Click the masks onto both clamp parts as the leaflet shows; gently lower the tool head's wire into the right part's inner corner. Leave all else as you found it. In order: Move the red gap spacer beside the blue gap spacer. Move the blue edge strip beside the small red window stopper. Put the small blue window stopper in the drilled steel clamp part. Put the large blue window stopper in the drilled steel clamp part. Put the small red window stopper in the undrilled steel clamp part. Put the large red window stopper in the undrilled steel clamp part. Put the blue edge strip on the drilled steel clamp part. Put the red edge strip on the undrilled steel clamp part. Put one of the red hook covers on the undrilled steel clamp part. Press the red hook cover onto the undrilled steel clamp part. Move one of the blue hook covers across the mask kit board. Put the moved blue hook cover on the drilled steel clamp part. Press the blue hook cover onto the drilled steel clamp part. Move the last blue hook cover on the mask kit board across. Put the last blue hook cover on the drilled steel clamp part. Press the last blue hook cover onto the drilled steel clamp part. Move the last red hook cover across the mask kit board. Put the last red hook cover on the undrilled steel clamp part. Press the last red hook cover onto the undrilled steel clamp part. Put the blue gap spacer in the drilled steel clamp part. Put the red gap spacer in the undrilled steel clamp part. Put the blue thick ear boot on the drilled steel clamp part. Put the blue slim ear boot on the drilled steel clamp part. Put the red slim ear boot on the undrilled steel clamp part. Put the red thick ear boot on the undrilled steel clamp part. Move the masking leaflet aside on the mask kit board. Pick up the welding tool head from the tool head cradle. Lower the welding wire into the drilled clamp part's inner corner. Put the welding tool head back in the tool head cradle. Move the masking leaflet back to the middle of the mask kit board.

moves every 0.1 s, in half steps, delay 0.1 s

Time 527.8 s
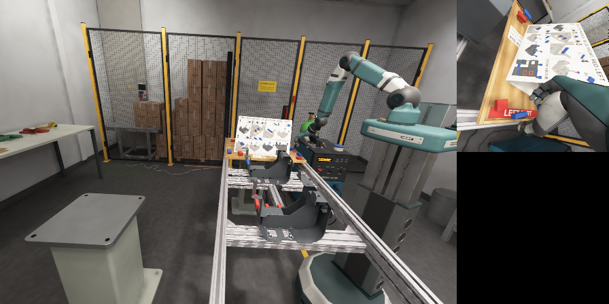C520 R641596587529592528416510554051t515513624i521579625m504580626e663458538

R500494500503482486500
hold
hold
R500500500500500500500
B497500503
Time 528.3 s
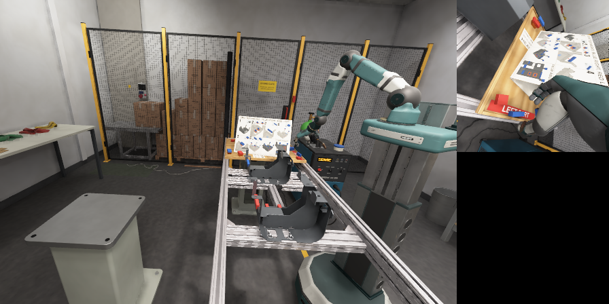C520 R641595587532589531413514547051t515513624i521579625m504580626e663458538

B489500512
B479500524
B468499536
B459498547
R500500500 B451497556
